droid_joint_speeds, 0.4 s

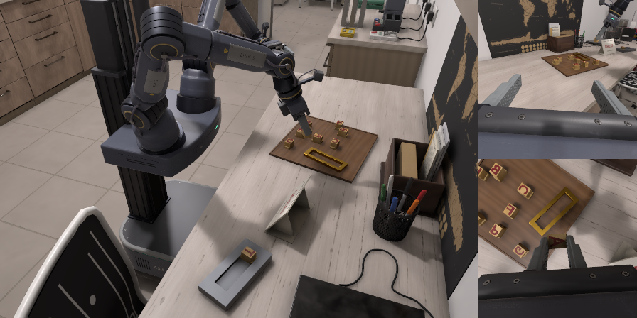R joints 8 30 34 99 -49 45 21, 534 -94 889, 39 16 -91, 45 -89 3, 27. L joints 92 30 23 101 53 90 32, 326 446 888, 71 -70 -7, -70 -71 -5, 110. Torso joints 389. Base. Camera 643 -1006 1450, -27 75 -60, 95 32 -1

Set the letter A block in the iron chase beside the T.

[0.96, -0.30, 0.38, -0.01, 0.58, 0.13, -1.44, 1.00, 0.00, 0.00, 0.00, 0.00, 0.00, 0.00, 0.00, 0.00, -0.001, 0.000, 0.000, 0.000]
